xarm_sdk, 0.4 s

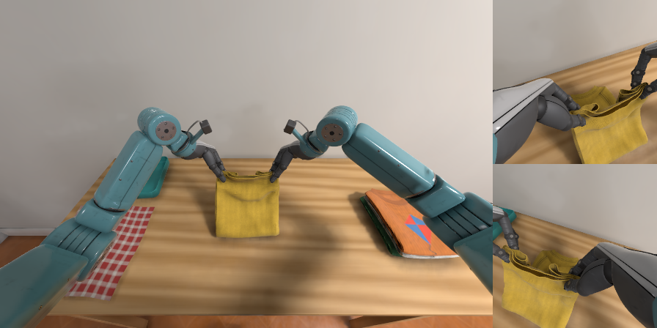R 528 -78 150, -34 50 -80, 92 0 -40, 0, tips 15 36 125, 21 49 125, 5 50 127. L 529 71 150, -34 -50 -79, -92 1 39, 0, tips 15 -36 126, 21 -51 126, 5 -50 125. Base. Head 0 43. Camera 174 0 530, 73 0 -68, 0 -100 0
right.set_servo_cartesian([527.7, -77.9, 150.1, -153.5, -27.3, 76.8])
right.set_gripper_position(0)
right.move_thumb(14.8, 35.6, 125.3)
right.move_index(21.4, 49.4, 125.4)
right.move_middle(5.0, 50.0, 126.6)
left.set_servo_cartesian([528.6, 71.0, 150.0, 153.8, -27.7, -77.6])
left.set_gripper_position(0)
left.move_thumb(15.2, -36.2, 125.6)
left.move_index(21.2, -50.7, 125.8)
left.move_middle(4.8, -49.9, 125.3)
base.move(0.0, 0.0, 0.0)
head.move(0.1, 43.1)

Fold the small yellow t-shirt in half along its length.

right.set_servo_cartesian([542.3, -78.1, 135.0, -150.8, -26.8, 75.5])
right.move_thumb(20.1, 76.8, 103.5)
right.move_index(17.8, 23.6, 110.9)
right.move_middle(5.0, 33.9, 117.0)
left.set_servo_cartesian([543.1, 70.9, 135.0, 150.7, -26.9, -76.1])
left.move_thumb(20.3, -78.6, 102.8)
left.move_index(18.0, -22.9, 110.8)
left.move_middle(5.0, -37.3, 118.0)
base.move(0.2, 0.0, 0.0)
